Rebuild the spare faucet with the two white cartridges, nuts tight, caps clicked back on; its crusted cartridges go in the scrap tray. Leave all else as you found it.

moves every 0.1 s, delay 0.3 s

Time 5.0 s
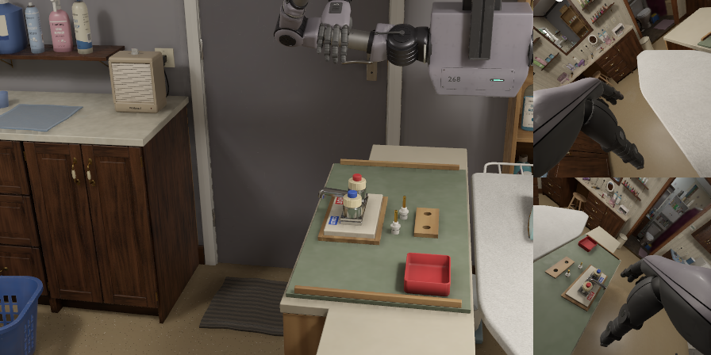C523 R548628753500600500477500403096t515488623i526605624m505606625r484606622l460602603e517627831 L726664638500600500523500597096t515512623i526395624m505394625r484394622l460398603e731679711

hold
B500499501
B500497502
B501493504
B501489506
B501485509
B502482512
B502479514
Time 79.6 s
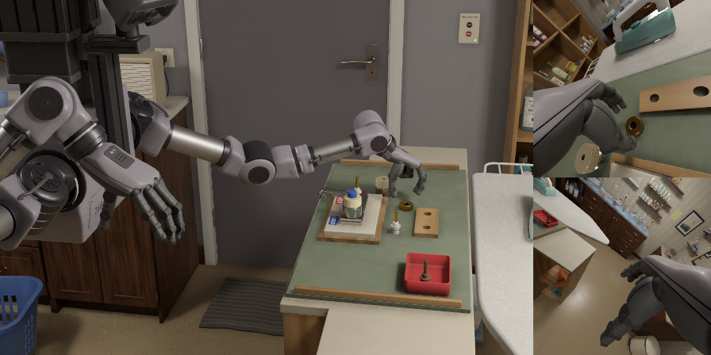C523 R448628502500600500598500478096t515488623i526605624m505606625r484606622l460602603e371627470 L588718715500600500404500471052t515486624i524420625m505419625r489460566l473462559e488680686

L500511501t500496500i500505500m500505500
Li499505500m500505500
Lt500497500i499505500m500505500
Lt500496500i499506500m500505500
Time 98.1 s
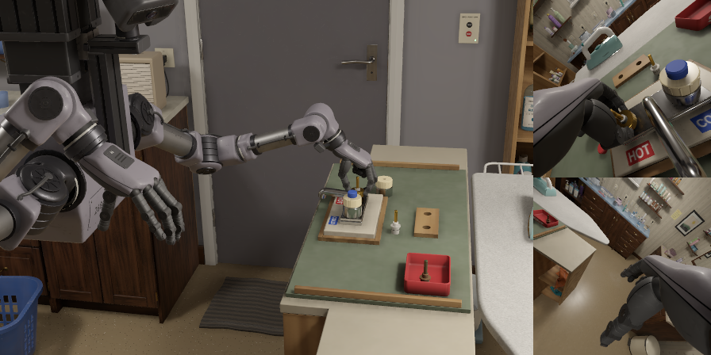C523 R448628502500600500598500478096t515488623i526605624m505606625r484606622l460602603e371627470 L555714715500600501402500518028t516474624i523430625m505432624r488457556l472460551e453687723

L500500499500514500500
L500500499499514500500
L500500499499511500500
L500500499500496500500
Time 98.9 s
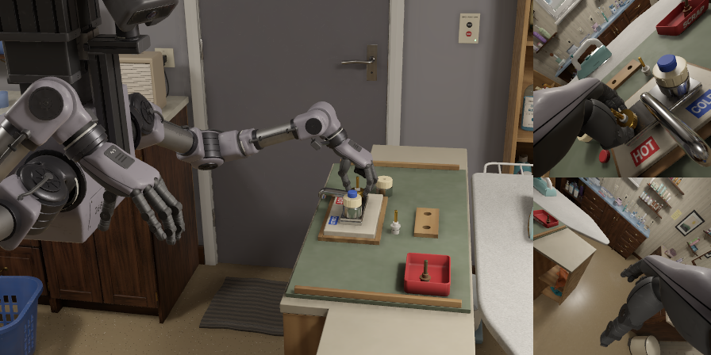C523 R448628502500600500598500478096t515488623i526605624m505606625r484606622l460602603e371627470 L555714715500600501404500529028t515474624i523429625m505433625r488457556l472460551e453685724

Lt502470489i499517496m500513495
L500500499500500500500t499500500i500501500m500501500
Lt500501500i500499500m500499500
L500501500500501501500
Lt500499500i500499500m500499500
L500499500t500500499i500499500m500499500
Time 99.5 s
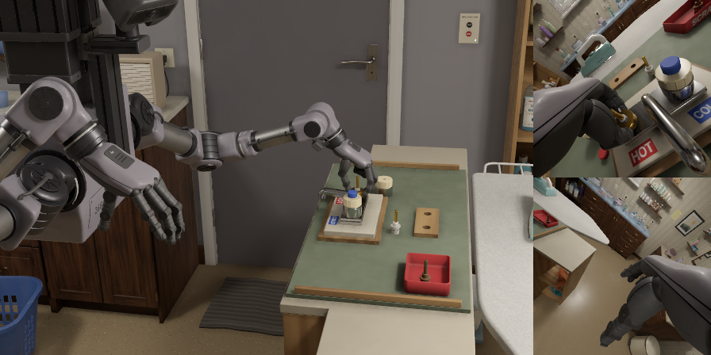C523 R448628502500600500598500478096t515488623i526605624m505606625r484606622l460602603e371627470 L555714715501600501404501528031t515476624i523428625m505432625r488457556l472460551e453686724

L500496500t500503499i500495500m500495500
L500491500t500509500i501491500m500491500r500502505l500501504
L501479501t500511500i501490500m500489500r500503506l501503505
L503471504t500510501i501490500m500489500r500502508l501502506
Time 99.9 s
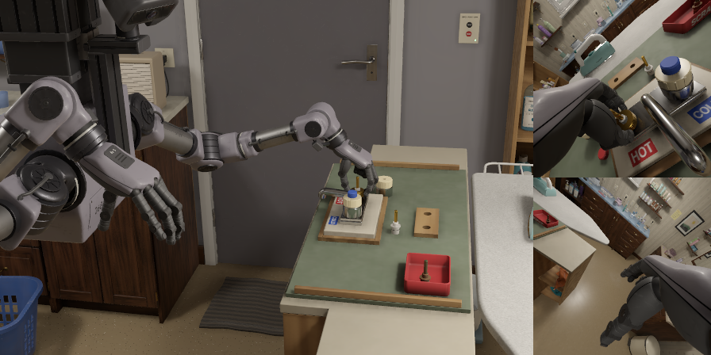C523 R448628502500600500598500478096t515488623i526605624m505606625r484606622l460602603e371627470 L555714715500600501404500529034t515477624i523426625m505430625r488457556l472460551e454685724

L510472511500497500500t500508500i501492500m500492500l500501504
L517479520500493500500t500504500m500496500r500500504l500500503
L525489529500488500500t500502500i500499500m500499500l500500502
L530497534500486500500i500501500
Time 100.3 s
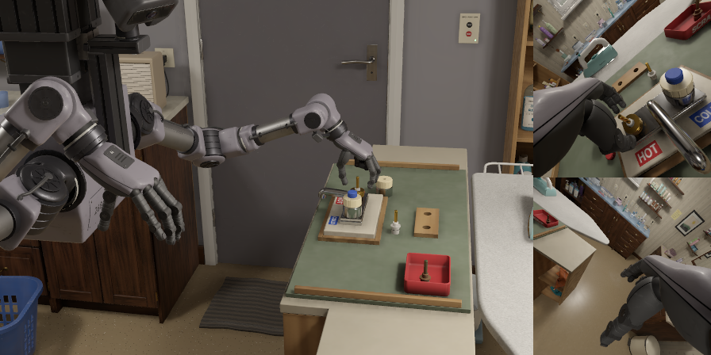C523 R448628502500600500598500478096t515488623i526605624m505606625r484606622l460602603e371627470 L556705716500600501404500529059t515489624i524414625m505416625r489460563l473462557e457682724

L529501532500484500500i500502500
L525504527501484500500i500503500
L522511525501489500500i500503500
L520517523501494500500
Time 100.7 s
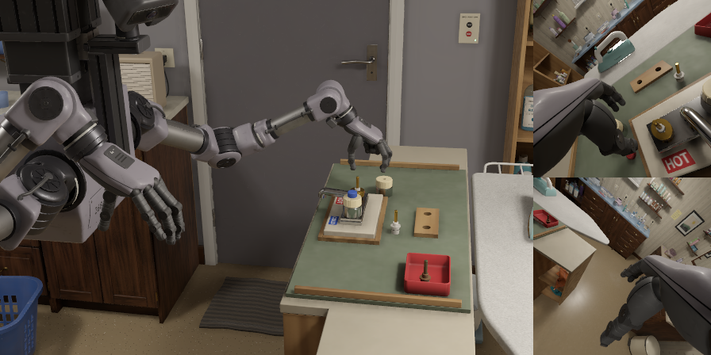C523 R448628502500600500598500478096t515488623i526605624m505606625r484606622l460602603e371627470 L567701728500600499401500512064t515492624i524412625m505414625r489460566l473462559e471680714

L515521517
L508521508
L502515503
hold
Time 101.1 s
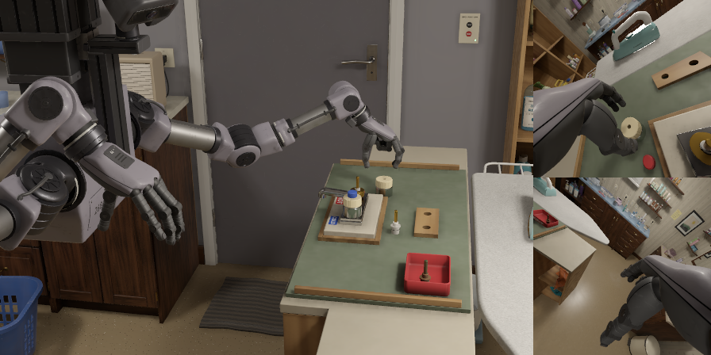C523 R448628502500600500598500478096t515488623i526605624m505606625r484606622l460602603e371627470 L576705737499600499400499498063t515492624i524415625m505414625r489460566l473462559e481674707

hold
hold
hold
L500511501t500496500i500504500m500503500
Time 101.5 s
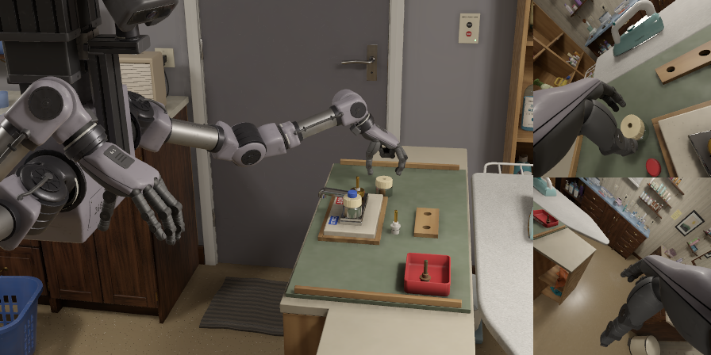C523 R448628502500600500598500478096t515488623i526605624m505606625r484606622l460602603e371627470 L577710739500600500400500498063t515492624i524415625m505414625r489460566l473462559e481675706

L500521501t500494500i500505500m500505500
L499527500i500505500m500505500
L499526500t500495500i500505500m500505500
L499522501t500496500i500505500m500505500
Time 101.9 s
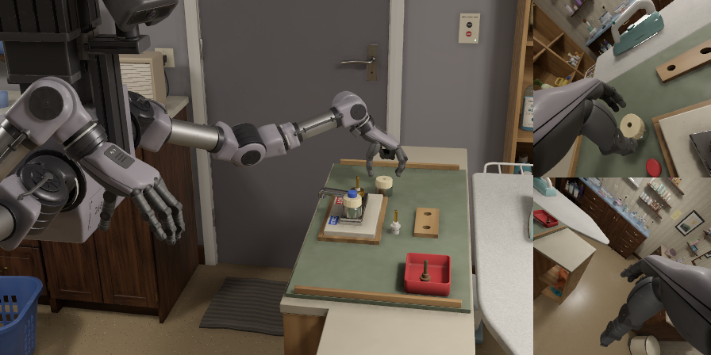C523 R448628502500600500598500478096t515488623i526605624m505606625r484606622l460602603e371627470 L577714739499600500400499498056t515489624i524418625m505417625r489460566l473462559e481675705

L500516500t500496500i500505500m500505500
L500508500t500496500i500505500m500505500
L500503500t500501500i500502500m500500499
Lt501493499i500503499m500503499r500500499
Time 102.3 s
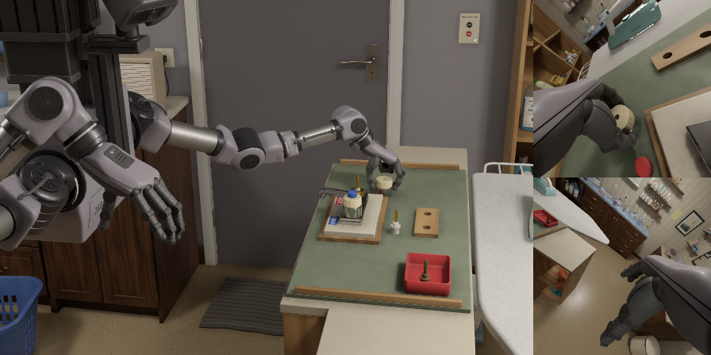C523 R448628502500600500598500478096t515488623i526605624m505606625r484606622l460602603e371627470 L577723739500600500400500498046t515484624i523424625m505423625r489460566l473462559e481677704

Lt501484498i500506499m500507499r500500497l500500498
Lt501478496i499510499m500510498
L500498500i499510499r500500497l500500497
L500489500t501478495i499512498m500512497r500500497
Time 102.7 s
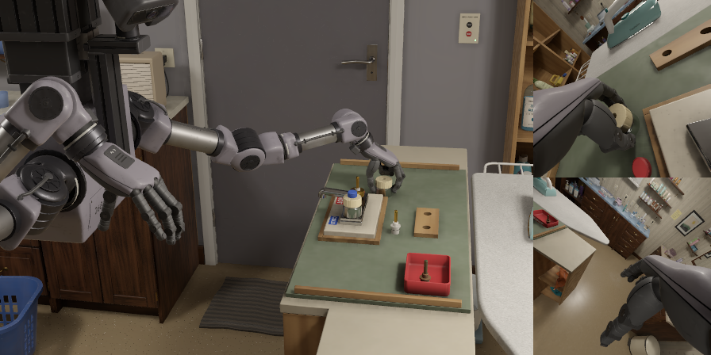C523 R448628502500600500598500478096t515488623i526605624m505606625r484606622l460602603e371627470 L577724739500600500400500498043t515482624i523425625m505424625r489460565l473462559e481677704

L499478500t502478495l500500498
L498464498r500500497l500500498
L495455494l500500498
L490452487t503478495r500499497l500499498
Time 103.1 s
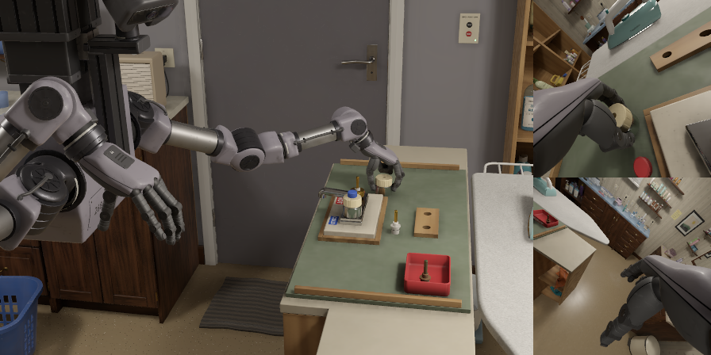C523 R448628502500600500598500478096t515488623i526605624m505606625r484606622l460602603e371627470 L577720739500600500400500498041t514482624i523426626m505425625r489460561l473462556e480677705

L484455480500502500500
L477468472500508500500r500499498l500499498
L472482467499514501500
L469493463499515501500
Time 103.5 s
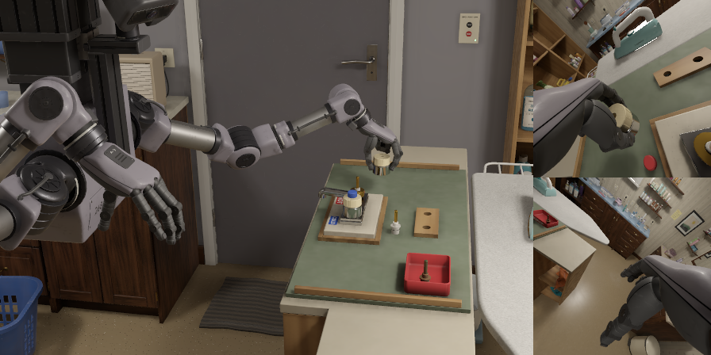C523 R448628502500600500598500478096t515488623i526605624m505606625r484606622l460602603e371627470 L573701734500600501400500499041t515482624i523426626m505425625r488459558l473461553e476678710

L469497463499513500500r500498499l500499499
L475500469499510501500
L483501478499507501500
L492500487
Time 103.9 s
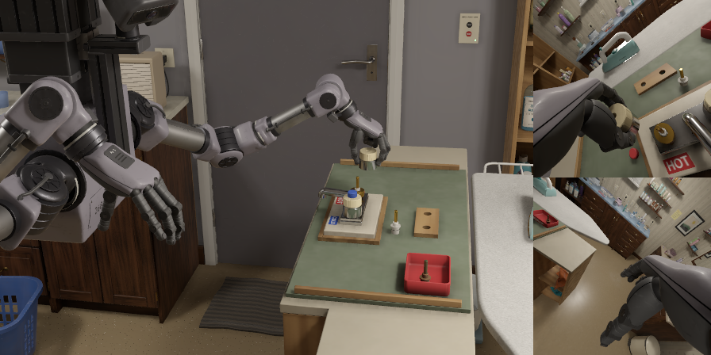C523 R448628502500600500598500478096t515488623i526605624m505606625r484606622l460602603e371627470 L560696720500600502402500517041t515482624i523426626m505425625r488458556l472461552e462681721

hold
L500500500
L500500501499501500500
hold
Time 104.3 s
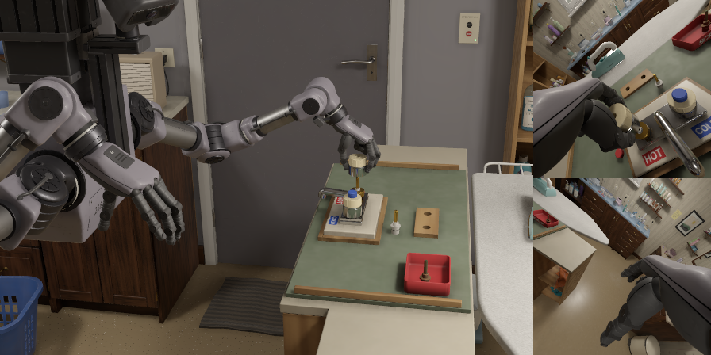C523 R448628502500600500598500478096t515488623i526605624m505606625r484606622l460602603e371627470 L555696714500600501403499523041t515482624i523426626m505425625r488457556l472460551e458680725

hold
hold
L500507500
L500515500
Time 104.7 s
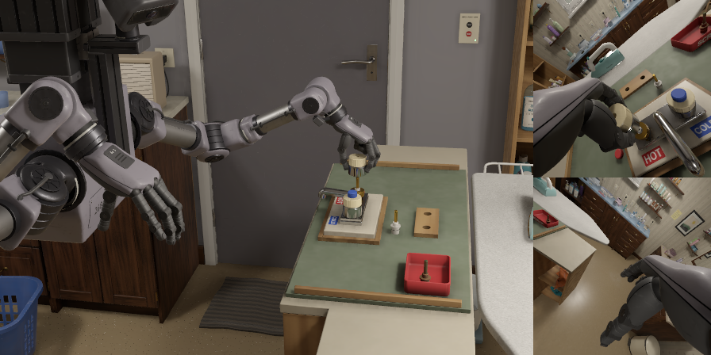C523 R448628502500600500598500478096t515488623i526605624m505606625r484606622l460602603e371627470 L555696714500600500403500524041t515482624i523426626m505425625r488457556l472460551e457680726

L499521500
L499522500
L500521500
L500520499
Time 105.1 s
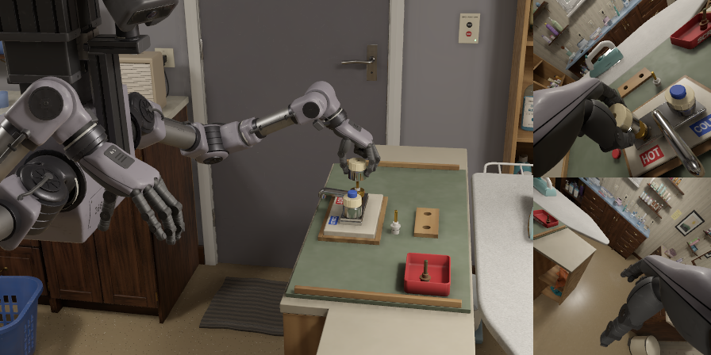C523 R448628502500600500598500478096t515488623i526605624m505606625r484606622l460602603e371627470 L555701714500600500403499524041t515482624i523426626m505425625r488457556l472460551e456681725

L500518498501499499500
L499515498
L500511499500500500500
L500508500
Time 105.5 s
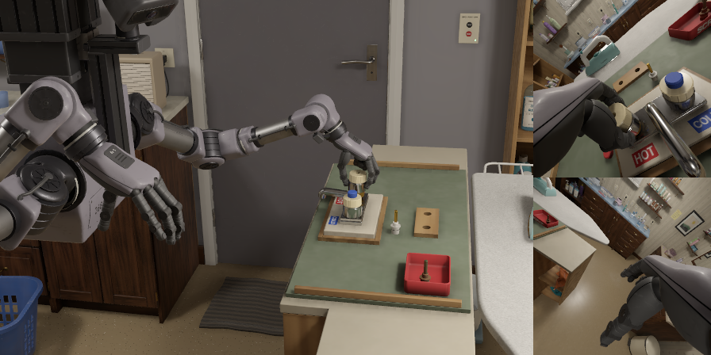C523 R448628502500600500598500478096t515488623i526605624m505606625r484606622l460602603e371627470 L555710714500600501403500524041t515482624i523426626m505425625r488457556l472460551e454685724

hold
hold
hold
hold
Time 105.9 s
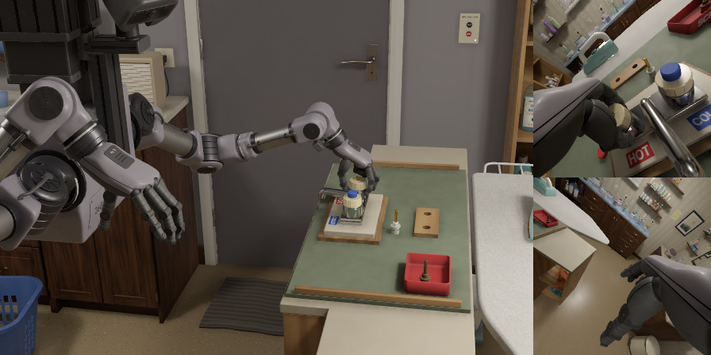C523 R448628502500600500598500478096t515488623i526605624m505606625r484606622l460602603e371627470 L555713714500600501403500524041t515482624i523426626m505425625r488457556l472460551e453687723

L500501500
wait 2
Lt501489498i500506499m500506499
Lt500499500i500500501m500501500
Lt500501500i500499500m500499500
hold
Li500499500m500499500
Lt500501500i500499500m500499500
L500497500t500505500i500495500m500495500
L500491500t500507500i501493500m500493500r500502505l500501504
L500480500t500505500m500495500r500501505l501502505
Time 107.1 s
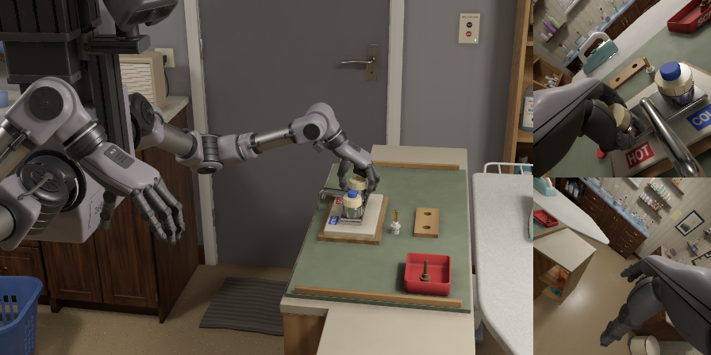C523 R448628502500600500598500478096t515488623i526605624m505606625r484606622l460602603e371627470 L555713714500600501403500524046t515484624i523424626m505422625r488457556l472460551e453687723

L500471502t500502500i500498500m500499500r500501505l501502506
L502467512r500501505l500501504
L504470524r500501505l500500503
L507481536499500499500t500499500r500501504
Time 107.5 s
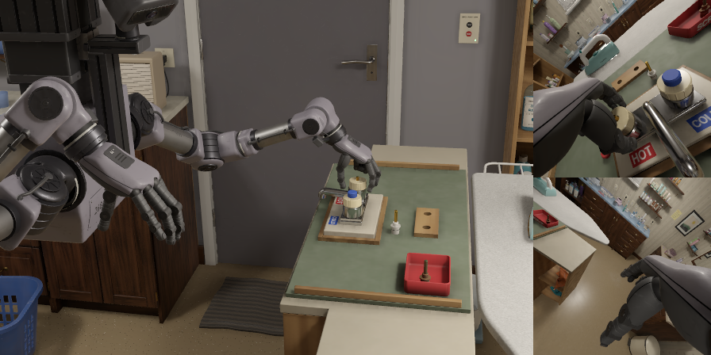C523 R448628502500600500598500478096t515488623i526605624m505606625r484606622l460602603e371627470 L555706714500600501403500524058t515490624i524417626m505417625r488458561l473462556e454684725

L508495542499500498500
L507511542
L507522538500500499500
L505531526500500499500
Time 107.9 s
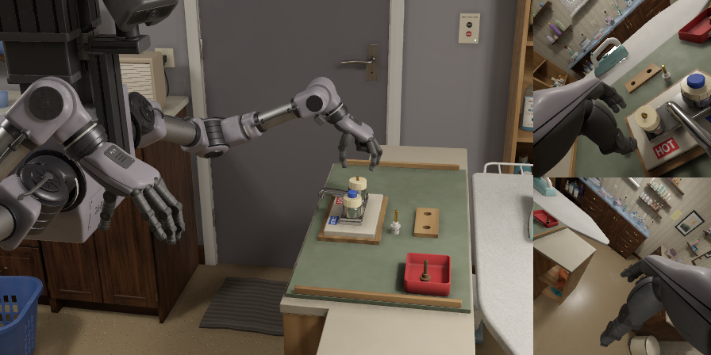C523 R448628502500600500598500478096t515488623i526605624m505606625r484606622l460602603e371627470 L558698727501600500403501524057t515489624i524417626m505417625r489460566l473462559e457676728

L503536516
L501533507
L501525503
L501513501
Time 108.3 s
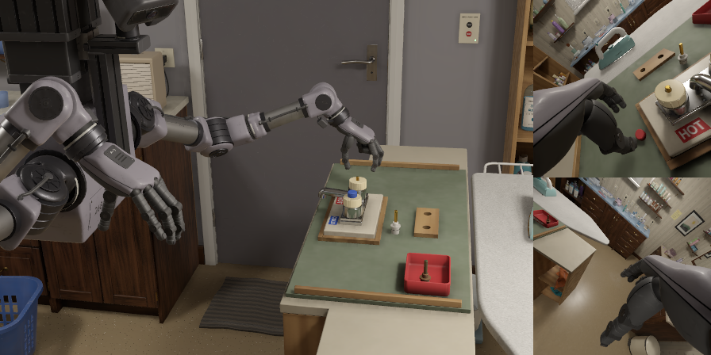C523 R448628502500600500598500478096t515488623i526605624m505606625r484606622l460602603e371627470 L560709739502600499403502524057t515489624i524417626m505417625r489460566l473462559e459677726

L500505500
hold
hold
hold
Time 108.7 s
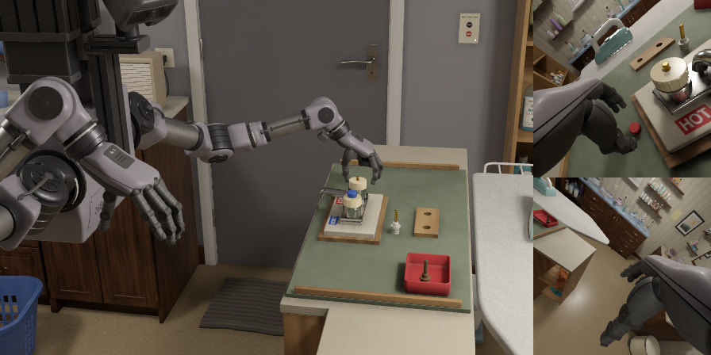C523 R448628502500600500598500478096t515488623i526605624m505606625r484606622l460602603e371627470 L561716740503600499403503524057t515489624i524417626m505417625r489460566l473462559e460680724

L499511500t500496500i500503500m500504500
L499522499t500495500i500504500m500505500
L499525499t500495500i500504500m500505500
L500519499t500496500i500505500m500505500
L500510500t500496500i499506500m500505500
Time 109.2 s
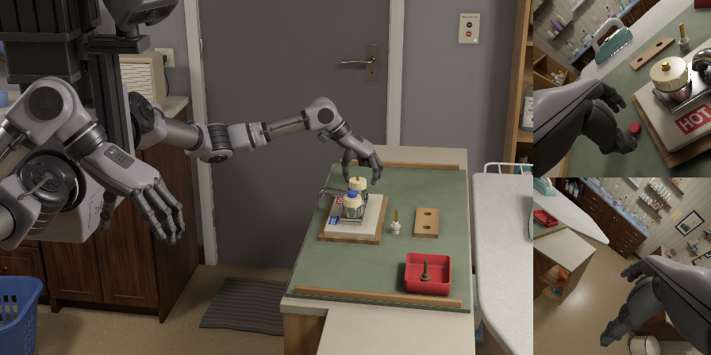C523 R448628502500600500598500478096t515488623i526605624m505606625r484606622l460602603e371627470 L560719740502600500403502524053t515487624i524419626m505419626r489460566l473462559e459681723

L500504500t500496500i499506500m500505500
L500501500t500496500i499507500m500505500
Lt500496500i499507500m500505500
Lt500495500i499507500m500505500
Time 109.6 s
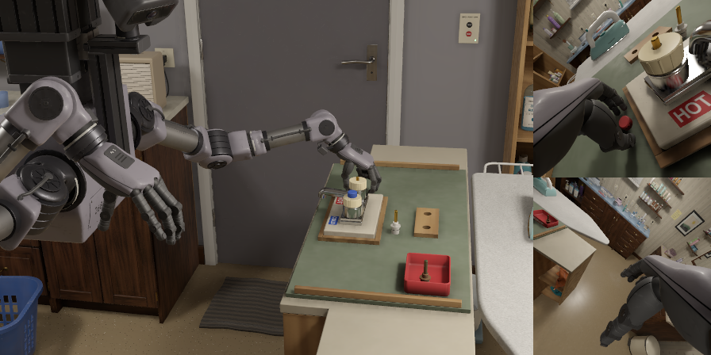C523 R448628502500600500598500478096t515488623i526605624m505606625r484606622l460602603e371627470 L560725739503600500403503524042t515483624i523426626m505426626r489460566l473462559e459683722

Lt500495500i499507500m500506500
Lt500494500i499508500m500506500
Lt500493500i499508500m500506500
Lt500492499i499508499m500506499
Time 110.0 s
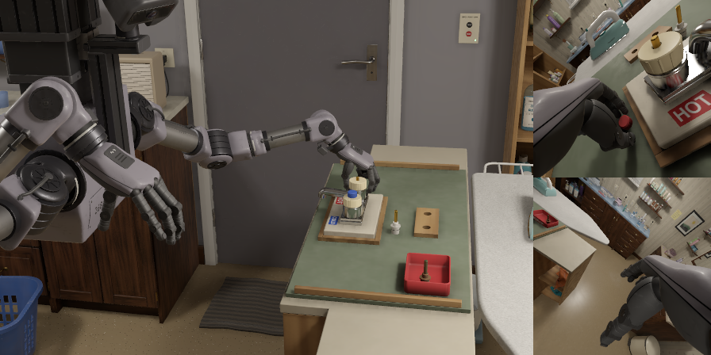C523 R448628502500600500598500478096t515488623i526605624m505606625r484606622l460602603e371627470 L560725740502600500403502524033t515481625i522434626m505432626r489460566l473462559e459683722

Lt500491499i499508499m500506500
Lt500491499i499506499m500505500
Lt500497499i500501499m500505500
Lt500495499i500502499m500501499
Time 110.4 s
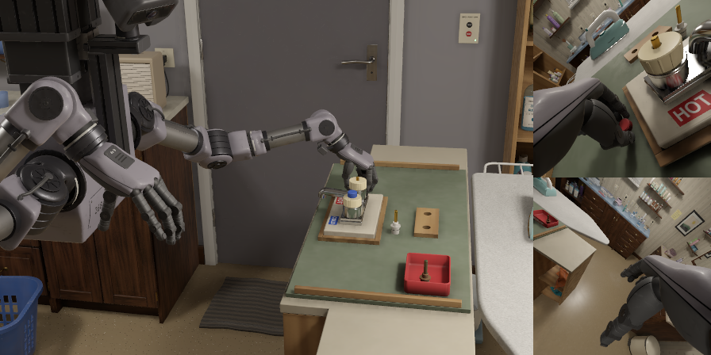C523 R448628502500600500598500478096t515488623i526605624m505606625r484606622l460602603e371627470 L560725740502600500403502524021t515478625i521444626m505440625r489460566l473462559e459683722

L500500500t501488498i500505498m500503498r500500499l500500499
L500492500t502482496i499509497m500505497r500500497l500500497
L500482499t502479494i499510496m500508496
L500470498t502481495m500509496r500500497l500500498
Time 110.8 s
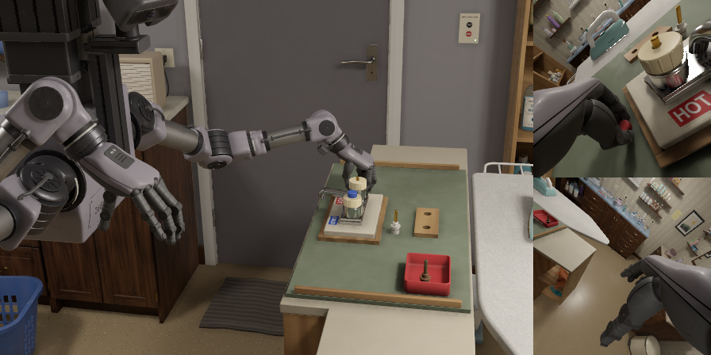C523 R448628502500600500598500478096t515488623i526605624m505606625r484606622l460602603e371627470 L560725739502600500403502524018t515478625i521446625m505443625r489460566l473462559e459683722

L500463496i499511496r500500497l500500498
L499457492r500500497l500500498
L498457486i499510497r500500497l500500498
L495464476
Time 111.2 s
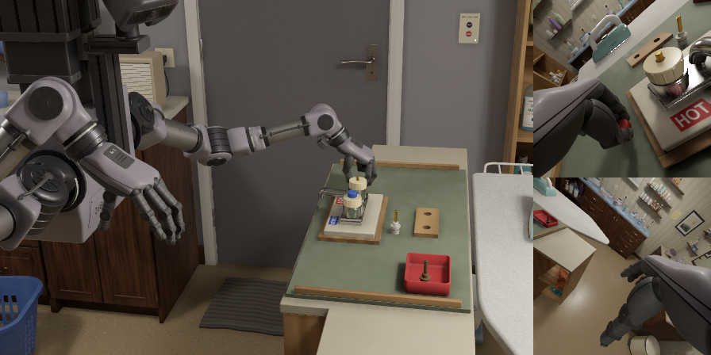C523 R448628502500600500598500478096t515488623i526605624m505606625r484606622l460602603e371627470 L560717739503600500403503524014t515474624i521447625m505443625r489460562l473462556e458679725

L494473465t501481495i499510496m500509496r500499497l500499498
L493486461
L493495461
L494500467t502481495r500499499l500499499
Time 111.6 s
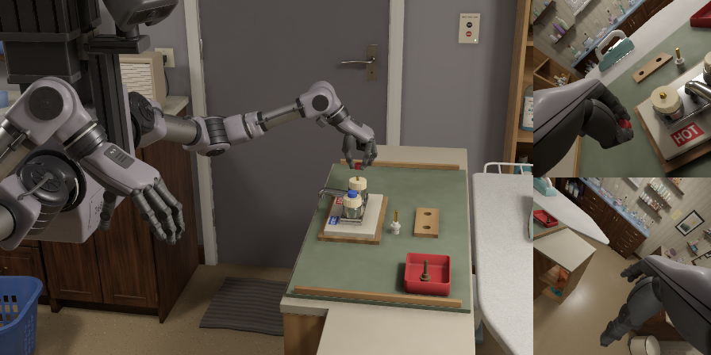C523 R448628502500600500598500478096t515488623i526605624m505606625r484606622l460602603e371627470 L558701731503600500403503524014t515474624i521447626m505443625r489460559l473462554e456676729

L496501475
L498500487
hold
L500500500
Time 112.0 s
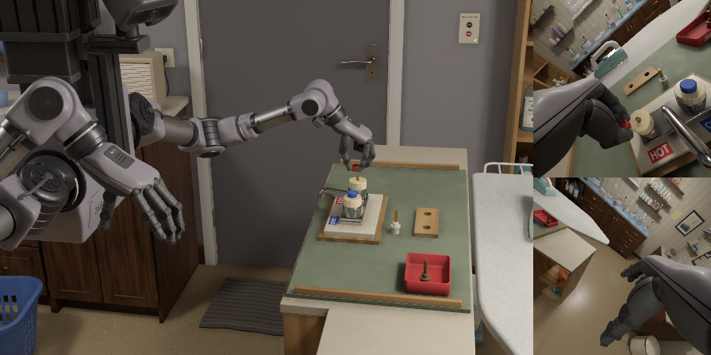C523 R448628502500600500598500478096t515488623i526605624m505606625r484606622l460602603e371627470 L555698716503600500403503524014t514474624i521448626m505443625r488458557l472461552e454679728

hold
hold
L502502497501500500500
L504504495502500499500
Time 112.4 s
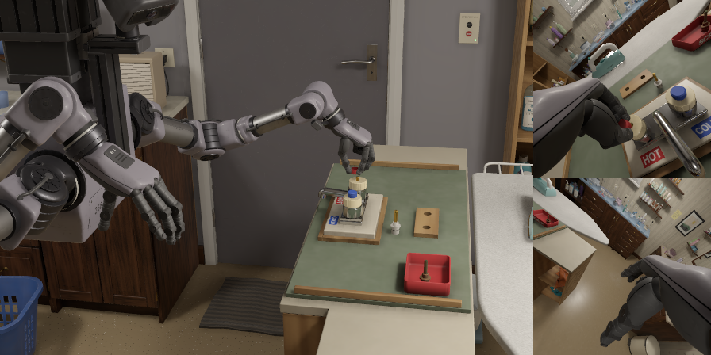C523 R448628502500600500598500478096t515488623i526605624m505606625r484606622l460602603e371627470 L555698714502600500403502524014t514474624i521448626m505443625r488458556l472461552e454679728

L504507494
L502508497501500500500
L501507499
L500506500
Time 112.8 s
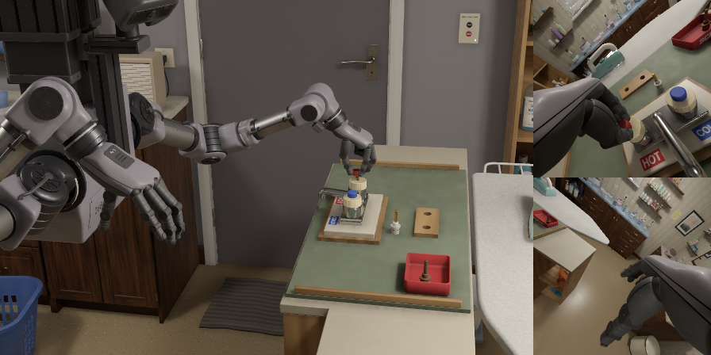C523 R448628502500600500598500478096t515488623i526605624m505606625r484606622l460602603e371627470 L556700713503600501403503524014t514474624i521448626m505443625r488458556l472461552e455682725

hold
hold
hold
hold
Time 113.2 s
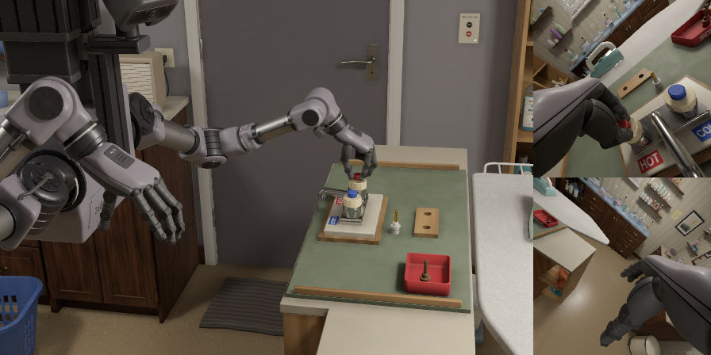C523 R448628502500600500598500478096t515488623i526605624m505606625r484606622l460602603e371627470 L556702713503600502403503524014t514474624i521448625m505443625r488458556l472461552e455683724

hold
Lt501490498i500505498m500505498
Lt500499500i500501500m500501500
Lt500501500i500499500m500499500
hold
Lt500500499i500499500m500499500
